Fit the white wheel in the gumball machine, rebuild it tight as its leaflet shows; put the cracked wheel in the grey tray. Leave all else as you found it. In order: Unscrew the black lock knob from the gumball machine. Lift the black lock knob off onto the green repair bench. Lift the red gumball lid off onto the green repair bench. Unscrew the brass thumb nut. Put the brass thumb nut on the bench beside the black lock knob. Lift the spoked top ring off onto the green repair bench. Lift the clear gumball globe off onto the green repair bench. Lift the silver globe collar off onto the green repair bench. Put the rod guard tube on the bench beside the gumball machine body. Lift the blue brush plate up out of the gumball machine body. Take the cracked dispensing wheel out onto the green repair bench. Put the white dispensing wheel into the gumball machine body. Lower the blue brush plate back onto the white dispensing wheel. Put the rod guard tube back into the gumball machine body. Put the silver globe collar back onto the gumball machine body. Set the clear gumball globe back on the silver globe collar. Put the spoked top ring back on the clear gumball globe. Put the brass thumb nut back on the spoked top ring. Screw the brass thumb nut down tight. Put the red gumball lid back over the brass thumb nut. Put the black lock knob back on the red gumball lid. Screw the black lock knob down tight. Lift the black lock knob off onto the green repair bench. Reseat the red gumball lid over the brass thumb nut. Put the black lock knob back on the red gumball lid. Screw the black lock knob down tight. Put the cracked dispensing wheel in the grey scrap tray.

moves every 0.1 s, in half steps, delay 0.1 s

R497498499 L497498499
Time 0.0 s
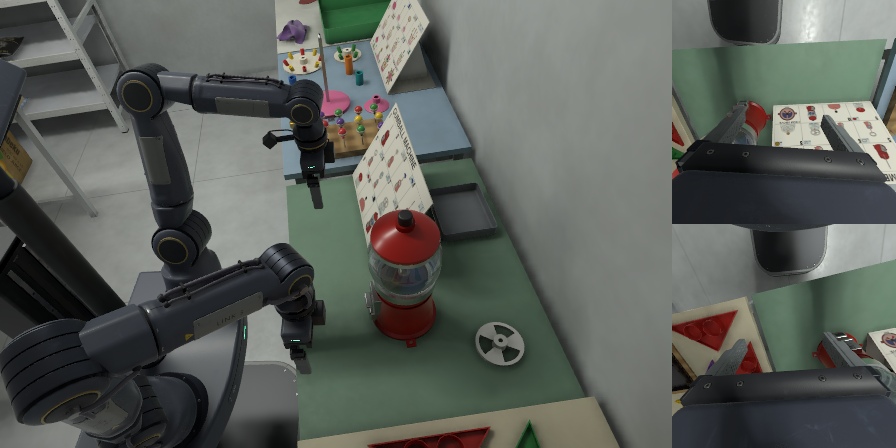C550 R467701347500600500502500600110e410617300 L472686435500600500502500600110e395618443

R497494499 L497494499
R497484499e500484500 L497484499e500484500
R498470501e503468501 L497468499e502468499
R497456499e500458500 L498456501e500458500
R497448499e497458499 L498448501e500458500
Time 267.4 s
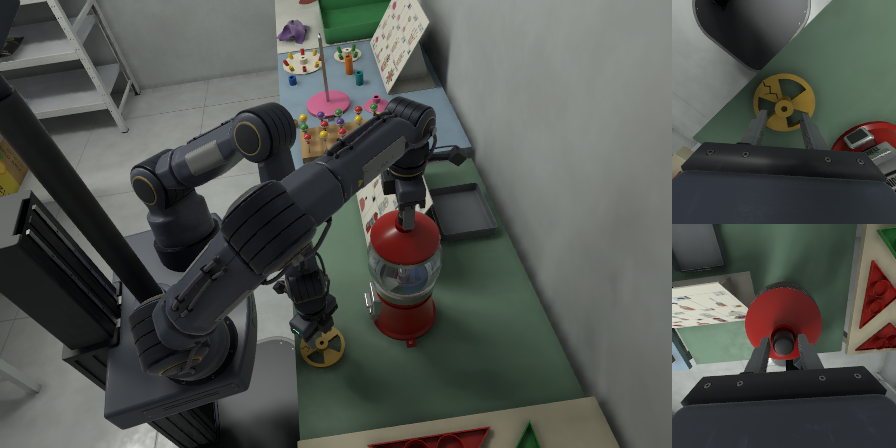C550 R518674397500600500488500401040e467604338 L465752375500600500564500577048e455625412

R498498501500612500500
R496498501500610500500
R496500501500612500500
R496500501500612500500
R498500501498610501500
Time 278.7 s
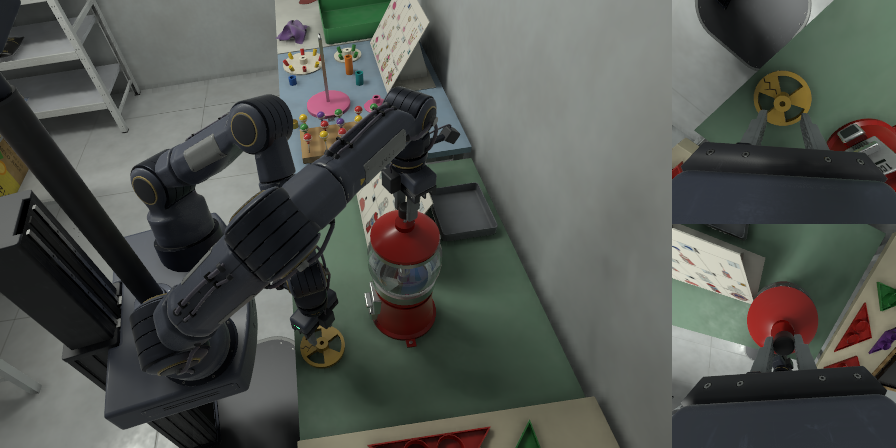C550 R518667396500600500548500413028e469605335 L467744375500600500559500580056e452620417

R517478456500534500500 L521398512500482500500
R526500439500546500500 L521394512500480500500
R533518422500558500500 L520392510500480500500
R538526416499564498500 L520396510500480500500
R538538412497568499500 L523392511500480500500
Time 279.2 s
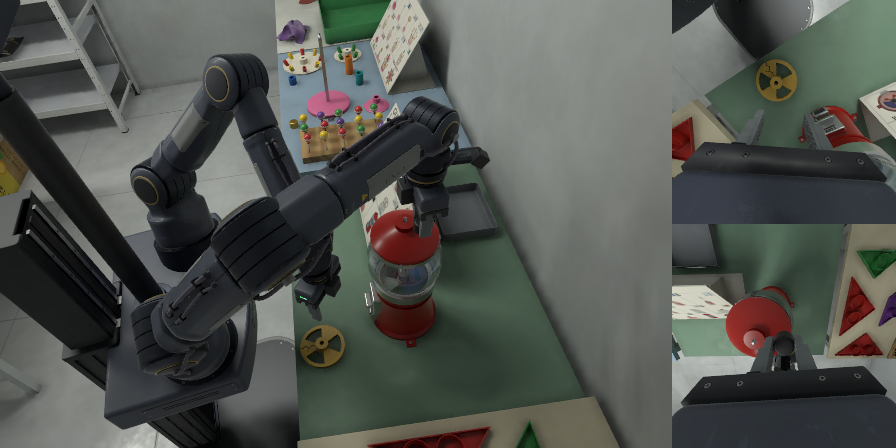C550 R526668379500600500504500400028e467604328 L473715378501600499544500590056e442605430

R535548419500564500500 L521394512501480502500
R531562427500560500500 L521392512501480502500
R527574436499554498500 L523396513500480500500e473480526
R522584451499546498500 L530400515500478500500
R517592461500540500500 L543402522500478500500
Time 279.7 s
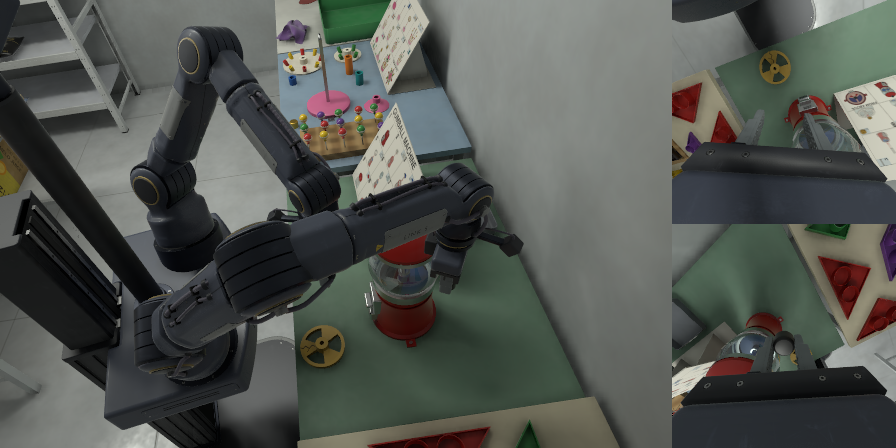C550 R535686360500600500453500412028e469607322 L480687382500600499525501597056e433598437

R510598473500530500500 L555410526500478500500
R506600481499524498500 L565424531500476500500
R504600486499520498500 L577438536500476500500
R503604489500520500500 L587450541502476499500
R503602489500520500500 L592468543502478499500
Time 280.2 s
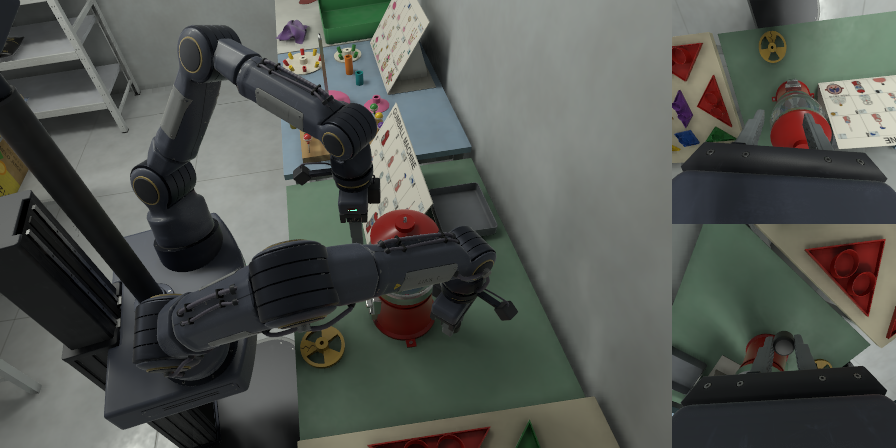C550 R538714355500600500433500426028e478616323 L499667390500600499504501600056e436601436

R503600489499520498500 L589480540500480500500
R504600488499520498500 L573494535500484500500
R504600488500518500500 L550506526502490499500
R503600489500518500500 L528518516501494497500
R501598489499516498500 L511522507
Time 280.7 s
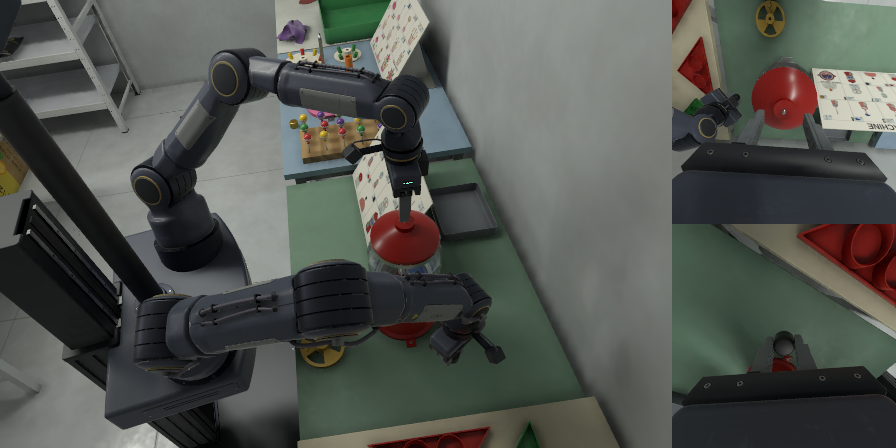C550 R539743351499600500421499439028e487631325 L517667398500600500491500600056e446610433

R501582496499510498500 L501516504
R499562498499506498500 L498504501500500500500
R500540500
R498524501
R498508501
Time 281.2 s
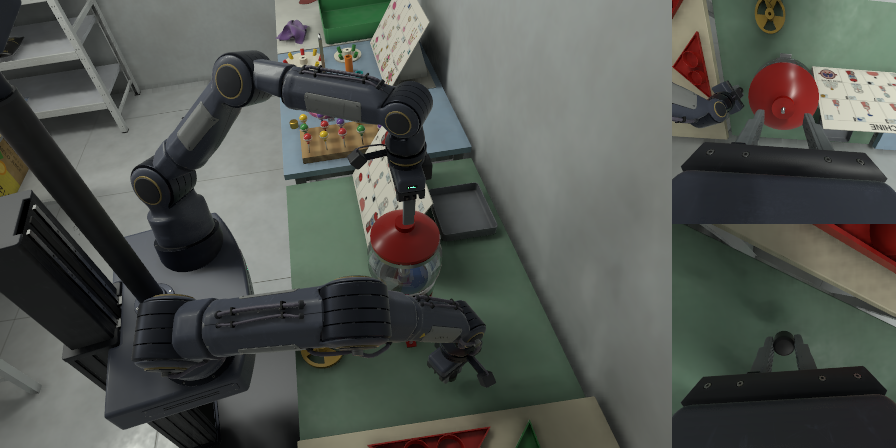C550 R540759350500600499417500444028e492641327 L517669398500600500491500600056e447610433

hold
R498498501
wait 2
R498506501 L497516503
R498514501 L496532501
R498520501 L498536501
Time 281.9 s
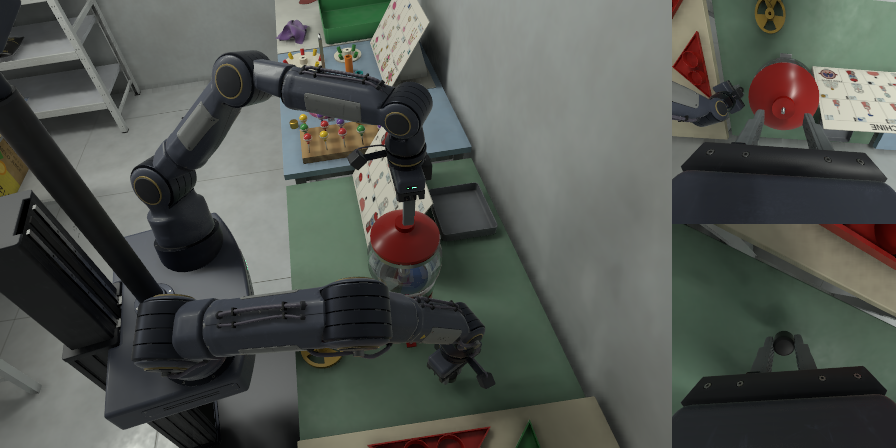C550 R540760350500600499417500444028e493643327 L517671398500600500491500600056e447610433

R498520501 L498532501
R498516501502500499500 L497526503
R497514503 L497520503
L496510501
hold
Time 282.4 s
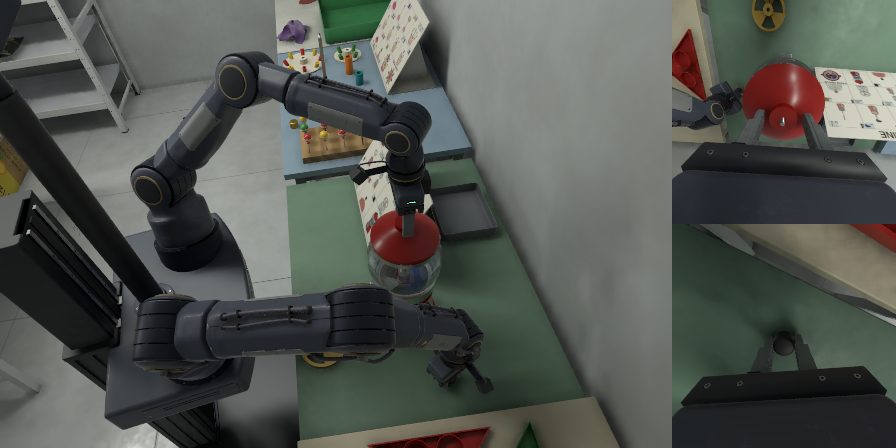C550 R540765350500600500417500444028e494646327 L517679398500600500491500600056e448611434

hold
R498500501500500500518 L499498503500500500460
L499498503500500500460
L498498501500500500460
L498498501500500500460
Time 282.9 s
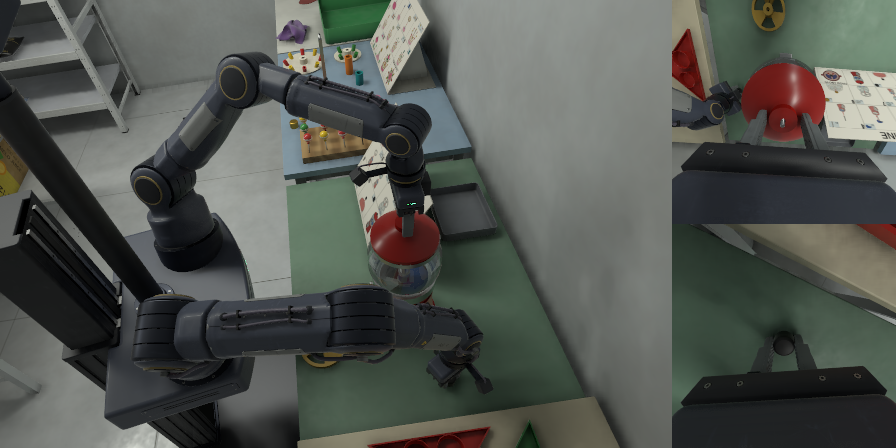C550 R540765350500600500417500444040e494647327 L518679397500600500491500600037e448612434

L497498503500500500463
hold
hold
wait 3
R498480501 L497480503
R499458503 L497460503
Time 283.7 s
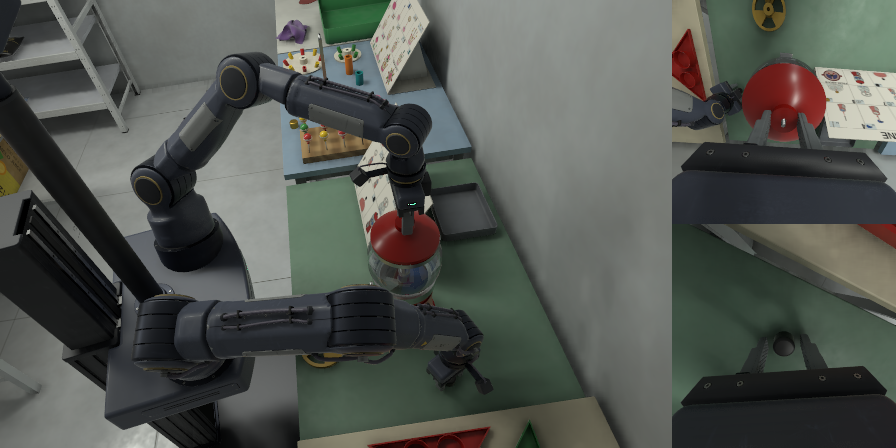C550 R540764350500600500417500444046e493646327 L518678398500600500491500600037e448611434

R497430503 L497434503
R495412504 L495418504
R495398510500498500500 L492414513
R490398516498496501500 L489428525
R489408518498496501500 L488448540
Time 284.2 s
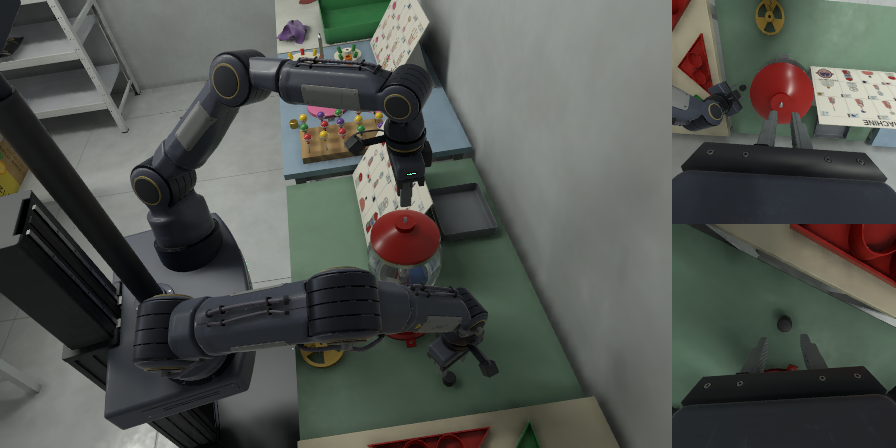C550 R539741352501600500418500442046e487629325 L517659400500600500491500600005e445609433

R493446511 L491474530
hold
hold
R498498501 L501512489500500500540
L502526480500500500540
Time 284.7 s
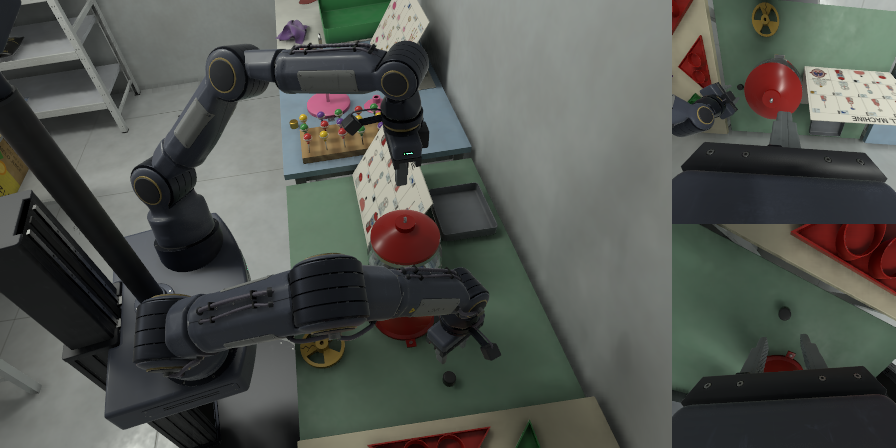C550 R538734353500600500419500442046e484625325 L516656404500600500491500600000e444608434

L505546471500500500540
L506556468500500500540
L504548480499500498540
L499532492499500498536
L496516501
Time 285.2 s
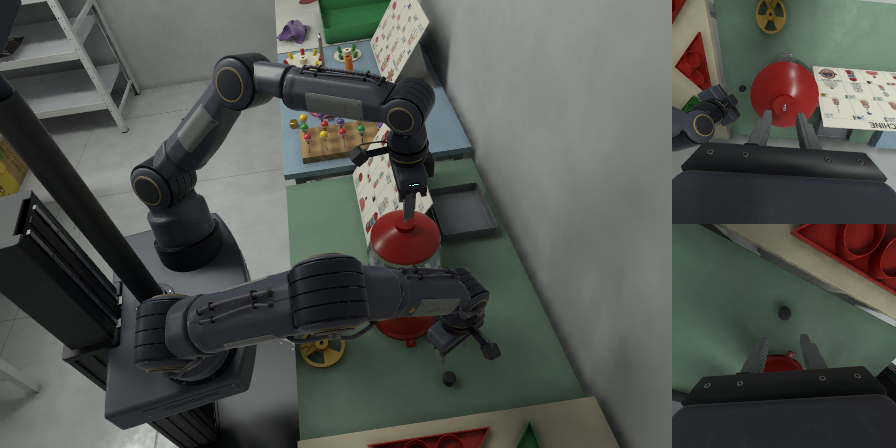C550 R538734353500600500419500442046e484625325 L518668397500600500491500600049e447610432

hold
hold
hold
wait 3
L496514501
L496530501
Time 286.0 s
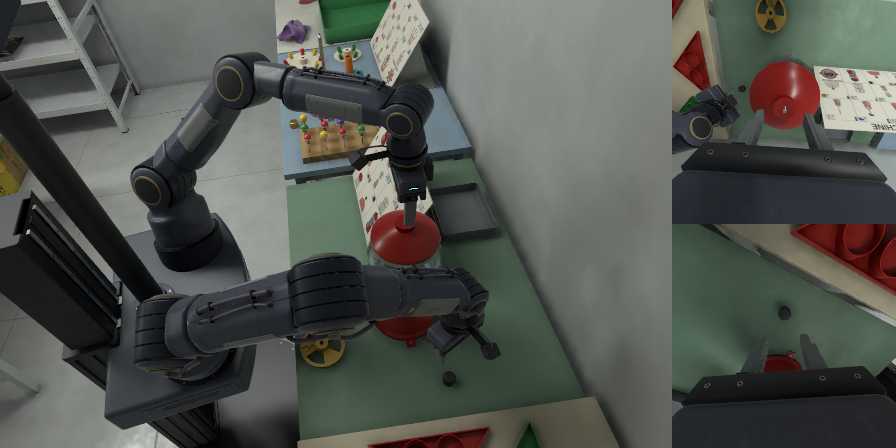C550 R538734353500600500419500442046e484625325 L518670397500600500491500600057e447610432

L496538501
L496534501
L496526501
L496518501
L496510501
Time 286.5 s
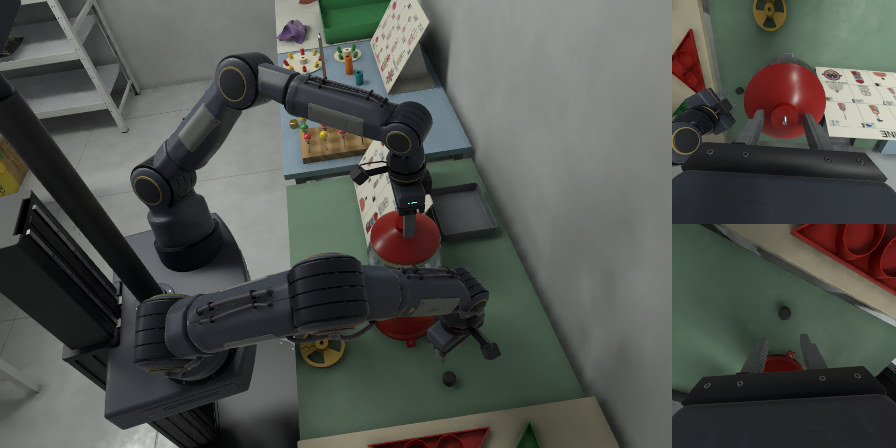C550 R538734353500600500419500442046e484625325 L518679397500600500491500600057e448611433

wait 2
L498498501500500500460
L498498501500500500460
L496498501500502500460
hold
L497498503500500500460
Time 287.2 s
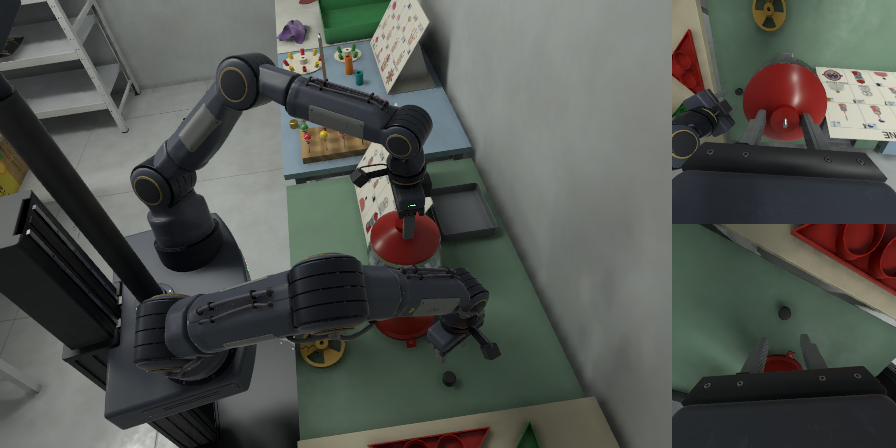C550 R538734353500600500419500442046e484625325 L518679397500600500492500600044e448611433

L498498501500498500463
hold
hold
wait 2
L498480501
L498460501
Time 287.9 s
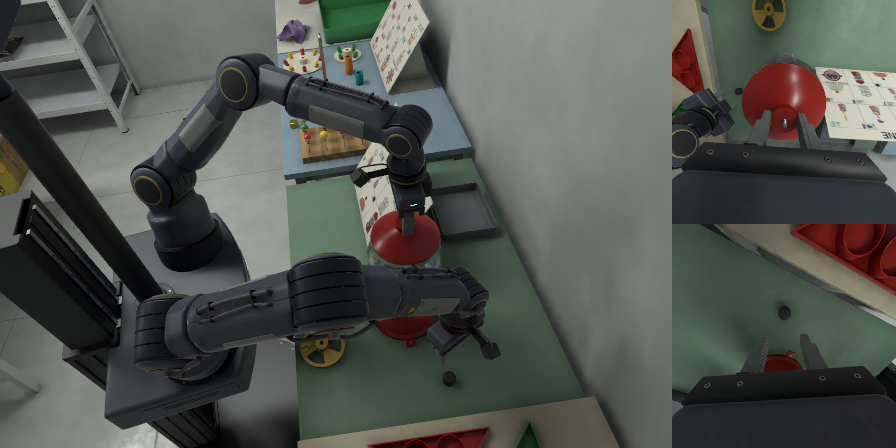C550 R538734353500600500419500442046e484625325 L518679397500600500491500600037e448611433

L496434501
R496494501 L496416501
R496480506 L494418513
R494460513500498500500 L490428527
R490434520 L485440549
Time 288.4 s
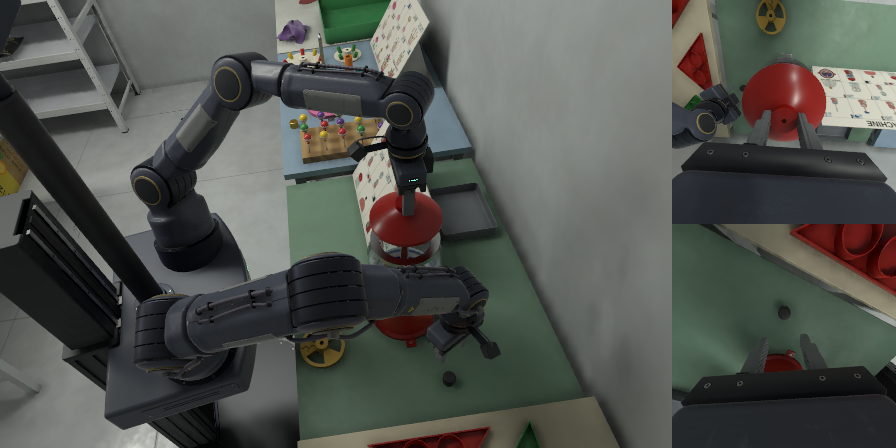C550 R538733354500600500419500442046e484624325 L518662398500600500491500600037e446610431

R485414526500496500500 L481452571
R483402531500496500500 L477466590
R483398531500496500500 L475478597
R483394533500494500500 L472490602
R483398533 L474500601
